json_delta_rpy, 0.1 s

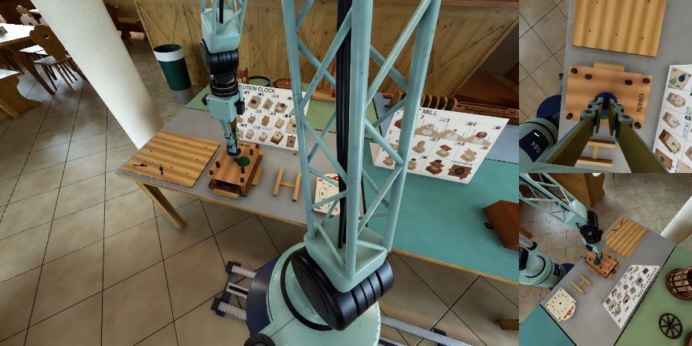R 595 -12 166, 0 0 -100, 69 -72 0, 12. Base. Head -30 50. Camera 46 172 671, 55 -32 -77, -50 -87 0

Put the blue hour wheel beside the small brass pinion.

{"arm": {"position": {"x": 0.1, "y": 0.0, "z": -9.3}, "grip": 0.04}}
